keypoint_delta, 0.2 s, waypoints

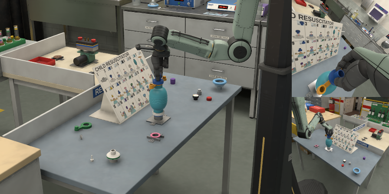R 43 760 2057, 0 100 0, 9 0 100, 19, tips 19 37 149, 31 75 150, 8 75 150, -13 52 67. Base. Camera 994, -1 39 92, 100 2 0

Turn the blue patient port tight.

R500500500501500495501500504t500498500i500503500m500502500r500499501 B500500500
